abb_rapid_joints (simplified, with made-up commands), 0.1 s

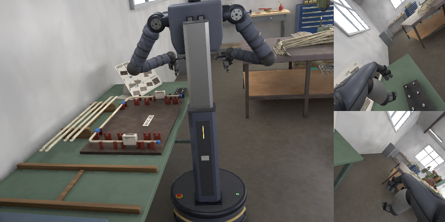R joints -2 36 -32 117 -11 -53 47, 481 -200 971, 32 -5 -95, 94 10 31, 34, tips 15 22 124, 24 71 126, 6 72 125, -10 40 66, -22 40 59. L joints 4 37 -40 117 -11 -61 57, 479 178 972, 26 0 -97, -97 0 -26, 38, tips 15 -21 124, 24 -73 126, 6 -74 125, -10 -40 66, -21 -39 59. Torso joints 895. Base. Camera -1728 -17 1562, 92 13 -37, 9 -99 -11
T_ROB_R: MoveAbsJ [-1.6,36.2,-32.3,116.8,-11.4,-52.9,46.6], v10, fine, tool0;
T_ROB_R: g_MoveTo 34.1;
T_ROB_R: Set_thumb [14.8,22.4,124.4];
T_ROB_R: Set_index [24.1,71.2,125.6];
T_ROB_R: Set_middle [6.3,71.8,125.3];
T_ROB_R: Set_ring [-9.9,40.0,66.3];
T_ROB_R: Set_little [-21.7,39.6,59.1];
T_ROB_L: MoveAbsJ [4.5,36.7,-39.5,117.1,-10.5,-60.7,56.6], v10, fine, tool0;
T_ROB_L: g_MoveTo 37.9;
T_ROB_L: Set_thumb [14.8,-20.6,124.1];
T_ROB_L: Set_index [23.8,-73.4,125.6];
T_ROB_L: Set_middle [6.4,-73.5,125.0];
T_ROB_L: Set_ring [-9.8,-39.7,65.6];
T_ROB_L: Set_little [-21.0,-38.6,59.4];
Set_torso [895.2];
Set_base [0.0,0.0,0.0];

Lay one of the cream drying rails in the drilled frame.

T_ROB_R: MoveAbsJ [2.1,35.6,-36.0,117.1,-10.0,-59.1,52.2], v150, fine, tool0;
T_ROB_R: g_MoveTo 34.5;
T_ROB_R: Set_thumb [14.9,22.4,124.4];
T_ROB_R: Set_middle [6.3,72.1,125.1];
T_ROB_R: Set_little [-21.6,39.6,59.2];
T_ROB_L: MoveAbsJ [5.0,37.3,-40.3,117.0,-10.5,-60.8,57.4], v40, fine, tool0;
T_ROB_L: g_MoveTo 38.2;
T_ROB_L: Set_thumb [14.7,-20.5,123.9];
T_ROB_L: Set_index [23.8,-73.6,125.6];
T_ROB_L: Set_ring [-9.8,-39.7,65.8];
T_ROB_L: Set_little [-20.7,-38.7,59.4];
Set_base [0.2,0.0,0.0];
